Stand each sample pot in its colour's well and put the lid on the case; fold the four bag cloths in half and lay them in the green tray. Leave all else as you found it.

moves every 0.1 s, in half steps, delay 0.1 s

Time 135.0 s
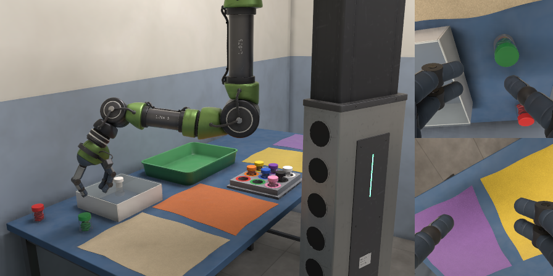C515 R635579669499600500415499447060t500461645i512538646m488538646e613553580 L414606523487598515425500434040t500529646i512472646m488472646e520554515

L473546485
L480534490
L489522496
hold
hold
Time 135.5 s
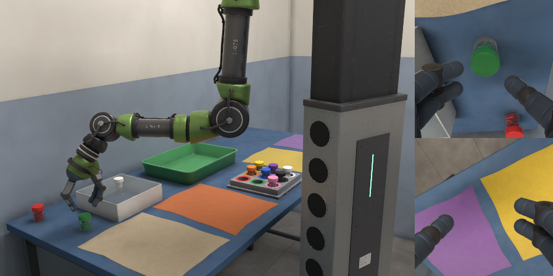C515 R635579669499600500415499447060t500461645i512538646m488538646e613553580 L408615520486598515425500433040t500529646i512472646m488472646e514553516

hold
Lt500503499i500497500m500497500
L500506497
L500510497m500497500
L502514499t500501500
L502516499
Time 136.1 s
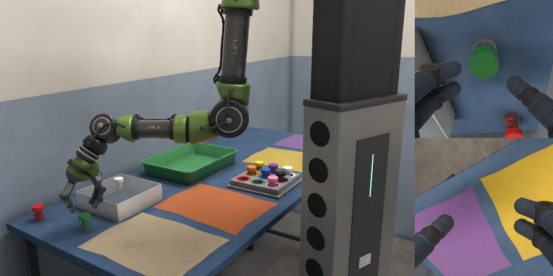C515 R635579669499600500415499447060t500461645i512538646m488538646e613553580 L408616520486598515425499434045t500532645i512469646m488469646e514553516

L500516500501500502500
L500516500
L500516500
L502516499
L502516499
